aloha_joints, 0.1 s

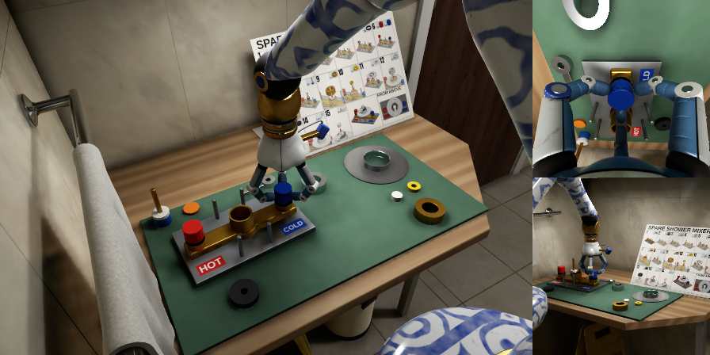R joints 6 40 14 96 -12 45 -137, 556 33 69, 1 0 -100, -87 49 -1, 37, tips 0 -25 132, 23 14 132, -23 13 132. Torso joints 526. Camera 76 300 566, 69 -34 -64, -48 -87 -6
[0.104, 0.694, 0.236, 1.679, -0.216, 0.784, -2.395, 0.26, 0.000, -0.025, 0.132, 0.023, 0.014, 0.132, -0.023, 0.013, 0.132, 0.526]

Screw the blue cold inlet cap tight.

[0.129, 0.697, 0.270, 1.681, -0.245, 0.786, -2.501, 0.21, 0.000, -0.025, 0.132, 0.019, 0.011, 0.132, -0.019, 0.011, 0.132, 0.526]
